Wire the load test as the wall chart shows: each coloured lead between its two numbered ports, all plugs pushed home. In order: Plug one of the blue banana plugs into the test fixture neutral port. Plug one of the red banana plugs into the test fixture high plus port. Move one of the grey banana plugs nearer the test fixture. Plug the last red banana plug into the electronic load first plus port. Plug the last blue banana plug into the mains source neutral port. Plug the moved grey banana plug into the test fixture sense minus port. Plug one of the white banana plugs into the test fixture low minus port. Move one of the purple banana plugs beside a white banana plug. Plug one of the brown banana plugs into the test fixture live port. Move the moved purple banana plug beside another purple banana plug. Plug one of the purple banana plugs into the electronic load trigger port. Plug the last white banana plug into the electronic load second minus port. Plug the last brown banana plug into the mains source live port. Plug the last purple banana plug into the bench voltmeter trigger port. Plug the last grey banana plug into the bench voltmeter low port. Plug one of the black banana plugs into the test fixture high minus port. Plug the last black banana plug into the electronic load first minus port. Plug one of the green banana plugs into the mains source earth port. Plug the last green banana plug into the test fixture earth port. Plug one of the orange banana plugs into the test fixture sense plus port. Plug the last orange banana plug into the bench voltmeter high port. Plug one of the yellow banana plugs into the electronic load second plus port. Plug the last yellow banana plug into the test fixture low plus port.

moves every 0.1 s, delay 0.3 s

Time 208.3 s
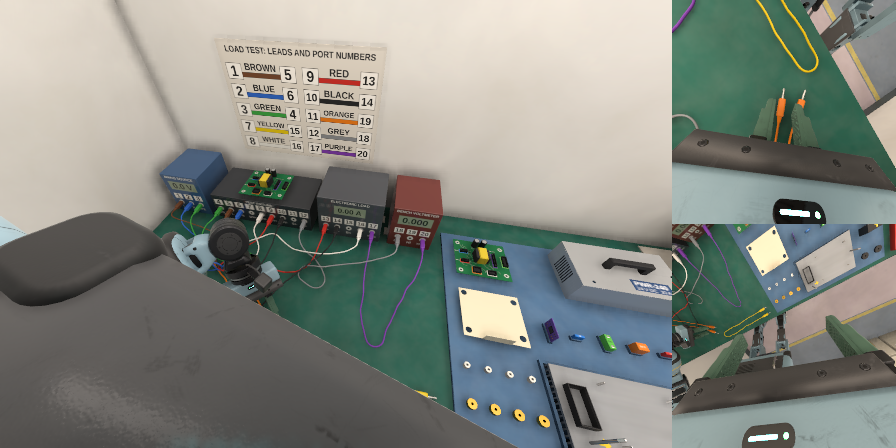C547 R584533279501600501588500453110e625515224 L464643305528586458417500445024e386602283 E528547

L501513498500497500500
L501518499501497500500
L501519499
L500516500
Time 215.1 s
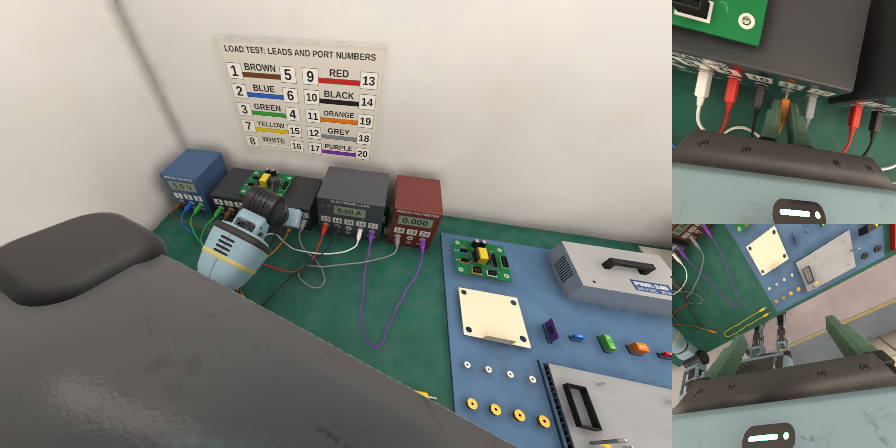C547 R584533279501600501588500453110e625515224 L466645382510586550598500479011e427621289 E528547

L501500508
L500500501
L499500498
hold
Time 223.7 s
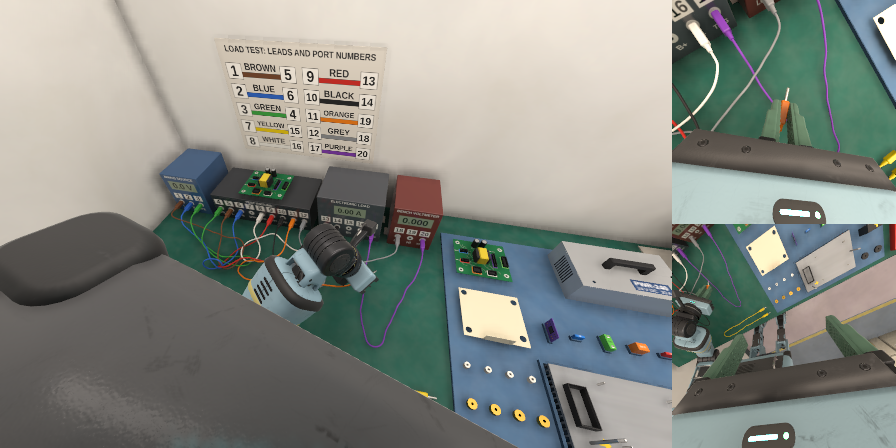C547 R584533279501600501588500453110e625515224 L521639335540587529559500419011e440626279 E528547

L508500504
L502500501500498500500
L499501500
hold
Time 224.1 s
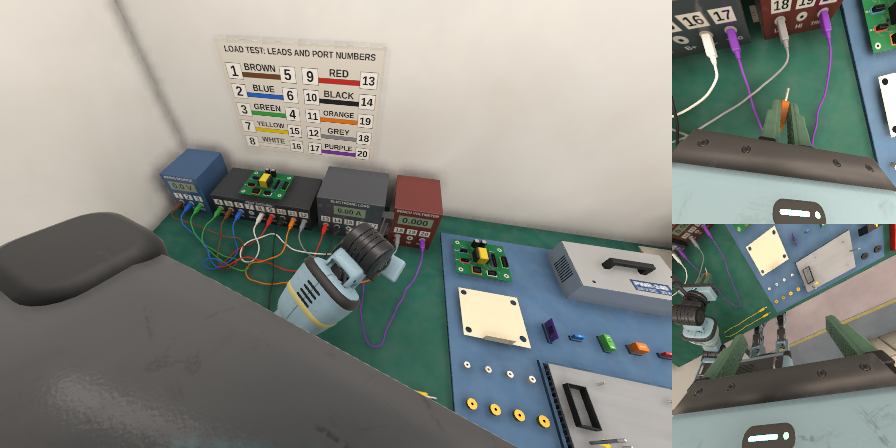C547 R584533279501600501588500453110e625515224 L531639341530587540579500439011e456624279 E528547

hold
L500500500
L502498502500498500500
L507496505500495499500
L517496512501489499500
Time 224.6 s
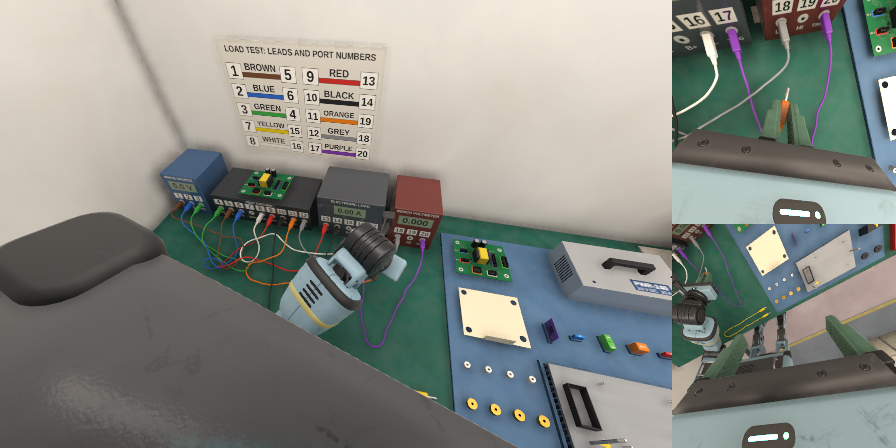C547 R584533279501600501588500453110e625515224 L531639341530587540579500439011e457624279 E528547

L529499522501482500500
L537503529501478500500
L539509532501477499500
L532513527501481499500e533475520
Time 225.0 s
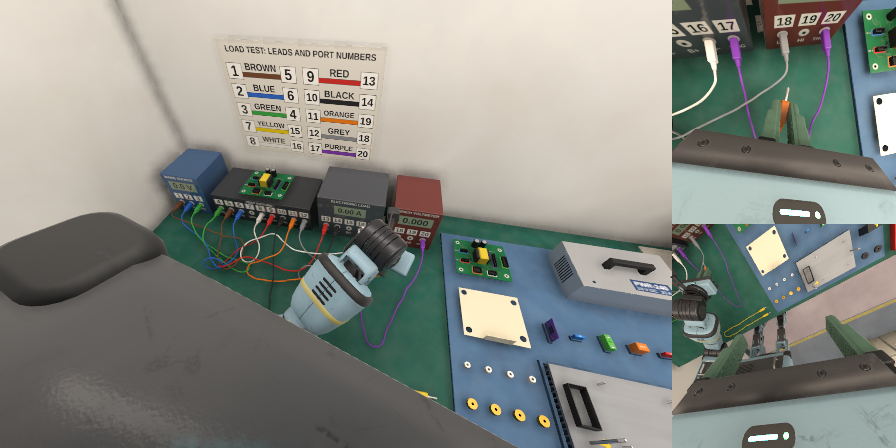C547 R584533279501600501588500453110e625515224 L536638344526586543586500449011e462623279 E528547

L518517518501489499500e514484519
L506516512501495499500e503493511
L502509507
L501502504
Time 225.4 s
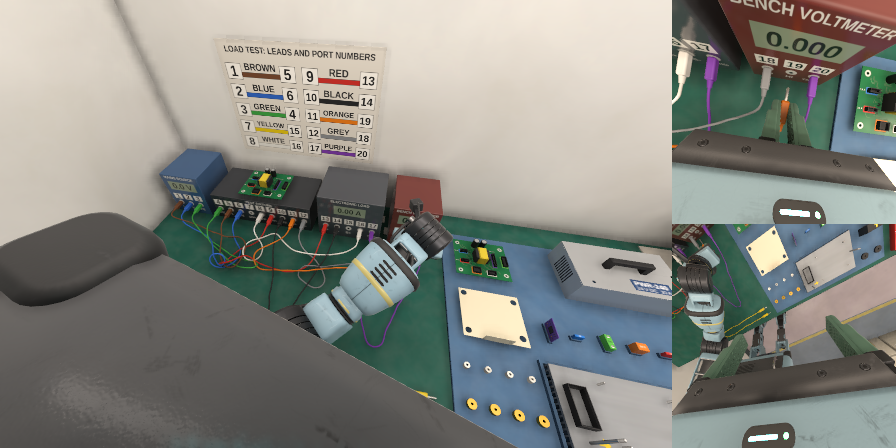C547 R584533279501600501588500453110e624515224 L550642356512586550597501476011e480612286 E528547

hold
L500500501
hold
hold
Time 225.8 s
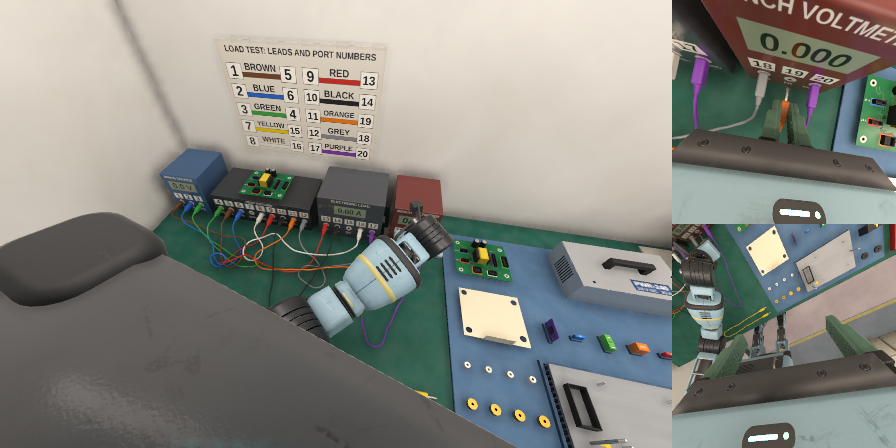C547 R584533279501600501588500453110e625515224 L551645359511586551598500479011e481610289 E528547

hold
L501500503
L502499507500499500500
L502499508
L502500508
L502500509
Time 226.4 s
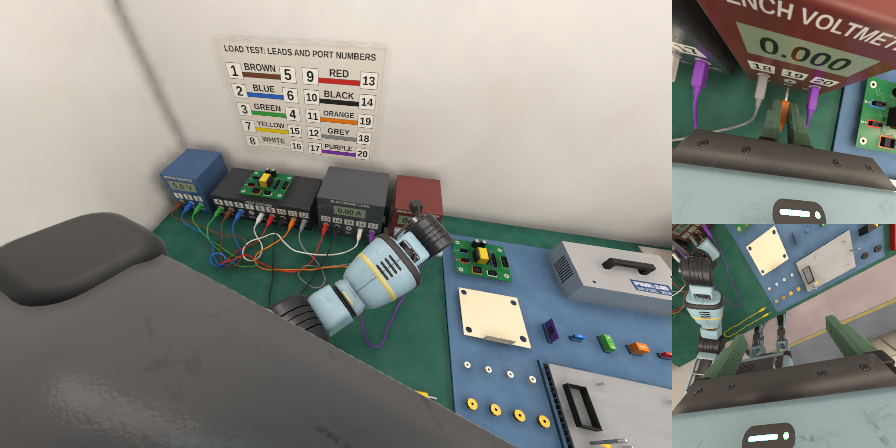C547 R584533279501600501588500453110e625515224 L552645360511586551598500479011e482609290 E528547

L502500511
L501500508
hold
hold
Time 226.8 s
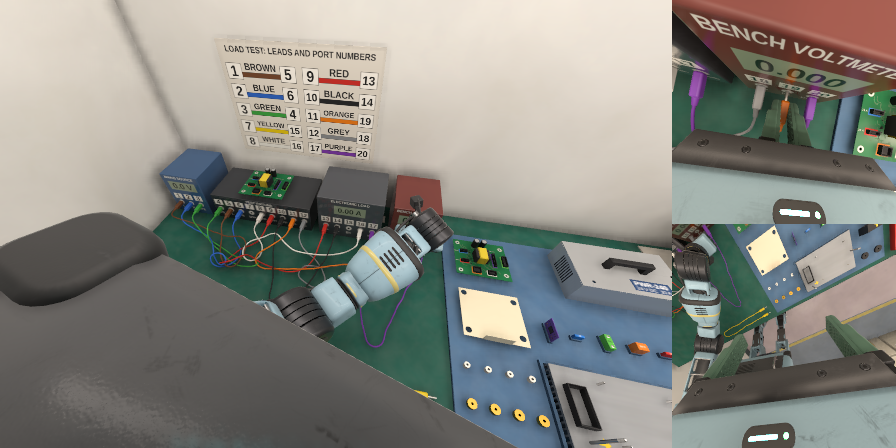C547 R584533279501600501588500453110e625515224 L553645363511586550598500479011e483607292 E528547

hold
L500500502
L500500500501500500510
L500500500501500500506
hold
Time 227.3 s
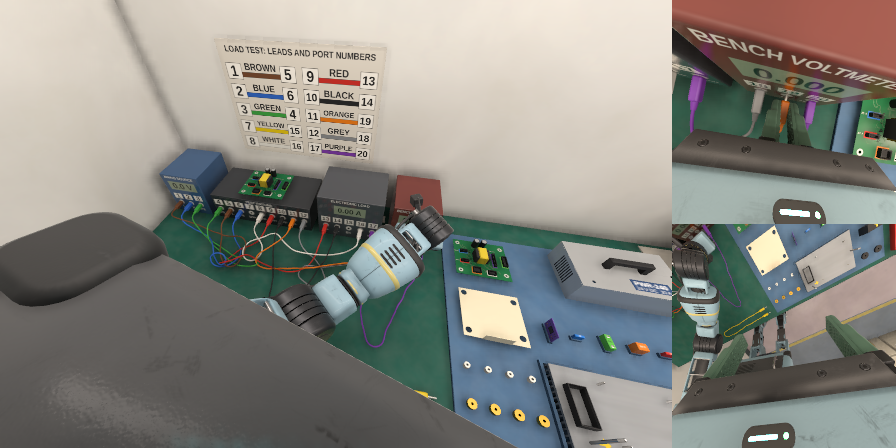C547 R584533279501600501588500453110e625515224 L553645364511586550598500479011e484606293 E528547

L499501499
hold
L499500496499500500500
L499499494
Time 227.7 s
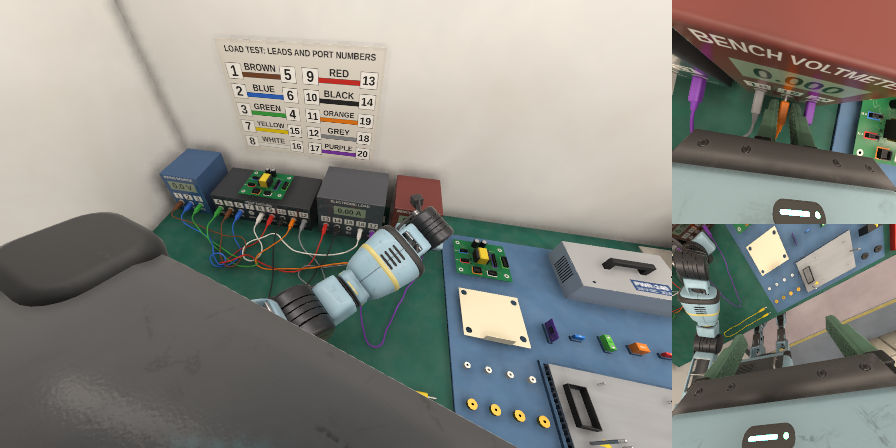C547 R584533279501600501588500453110e625515224 L553645364511586551598500479017e483607292 E528547

L499499495499500500483
L500500498
hold
L500501500
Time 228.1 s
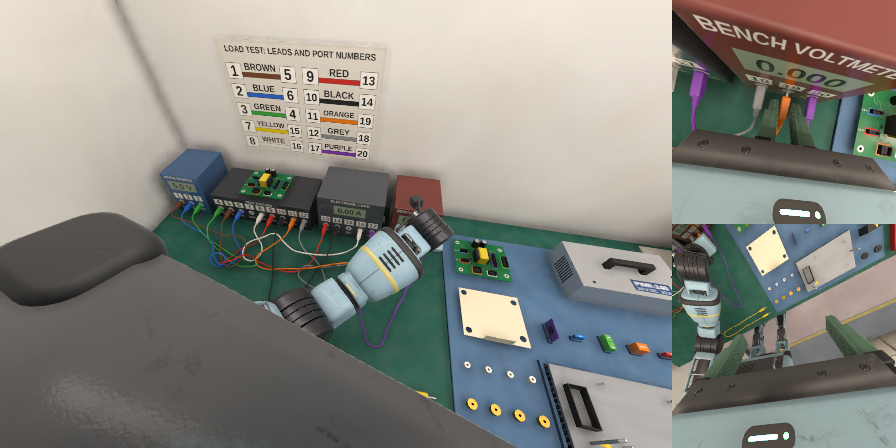C547 R584533279501600501588500453110e625515224 L552645362511586550598500479013e483608291 E528547

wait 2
L501500505499500500500
L502500510498500501500
L503500514
L503501517500500500500
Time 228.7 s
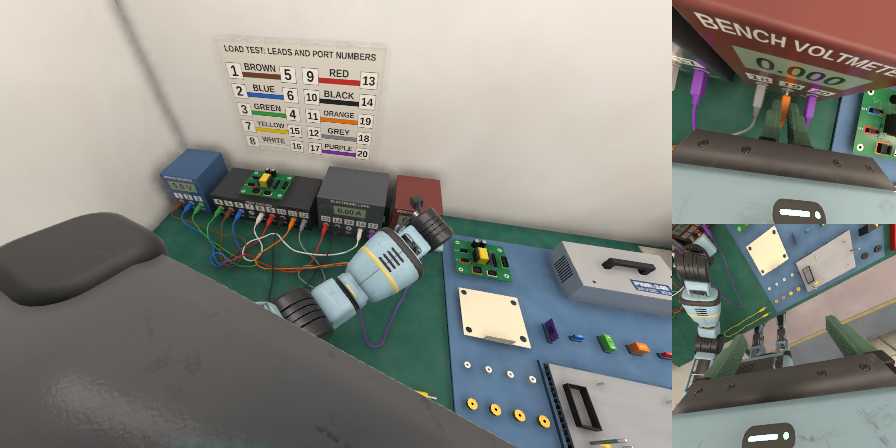C547 R584533279501600501588500453110e625515224 L552645362511586550598500479011e483608291 E528547

L502501515
L502501512
L501501508
L500501504
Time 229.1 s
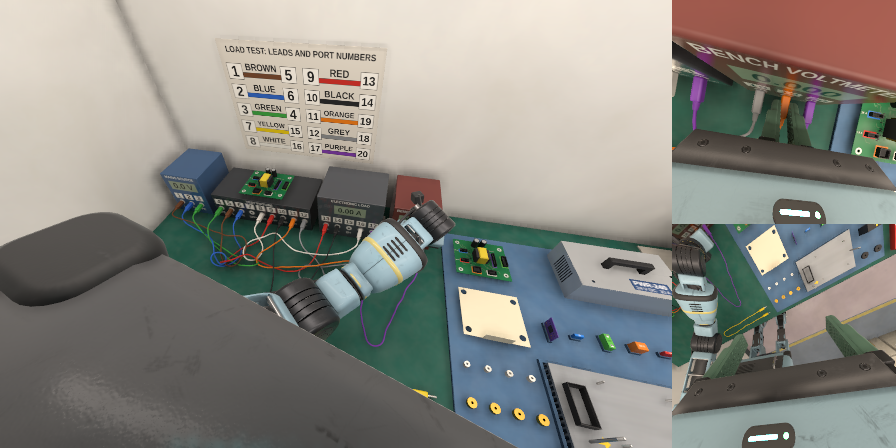C547 R584533279501600501588500453110e625515225 L553645365509588546598501479011e486604295 E528547

L500501503
hold
hold
L500500500500500500500
